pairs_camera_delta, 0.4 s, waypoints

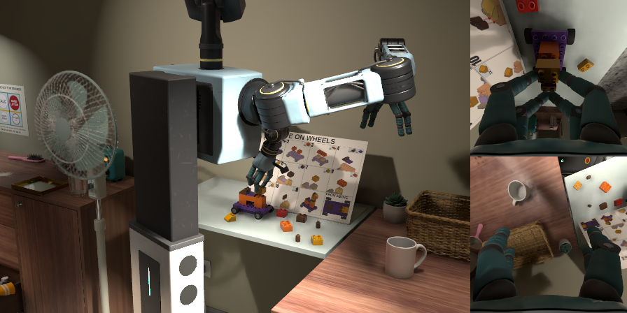R 437 -85 1600, 0 97 26, -64 -20 75, 112, tips 19 -66 131, 19 66 131, -19 66 131, -19 -66 131. L 74 101 1968, -31 83 46, -54 25 -80, 25, tips 19 20 130, 19 -21 131, -19 -4 130, -19 5 130. Base. Camera 721, 0 -97 -26

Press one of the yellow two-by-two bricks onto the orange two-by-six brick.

R: position x=+0 y=+0 z=+0 rotation rx=+0.0 ry=+0.0 rz=-0.1 | L: position x=+0 y=+0 z=+0 rotation rx=+0.0 ry=+0.0 rz=-0.1 grip=-15 thumb thumb_x=+0 thumb_y=-25 thumb_z=-12 index index_x=+0 index_y=+40 index_z=-25 middle middle_x=+0 middle_y=+32 middle_z=-26 ring ring_x=+0 ring_y=-34 ring_z=-26 | base forward=+0 left=+0 turn_left=+0.0
